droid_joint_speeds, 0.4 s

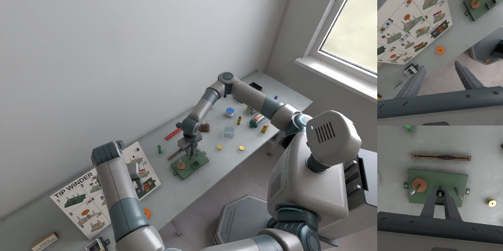R joints 93 30 -98 109 -90 83 -68, 554 -100 82, 0 0 -100, -53 -84 0, 21. L joints 123 36 -113 81 -64 92 -17, 661 273 327, 0 0 -100, -85 -53 0, 82. Torso joints 658. Base. Camera 337 460 1077, 24 -59 -77, -93 -36 -1

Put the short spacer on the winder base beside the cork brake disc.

[-0.14, -0.02, -0.06, -0.03, -0.15, -0.08, 0.01, 0.89, 0.00, 0.00, 0.00, 0.00, 0.00, 0.00, 0.00, 0.36, 0.000, 0.000, 0.000, 0.000]
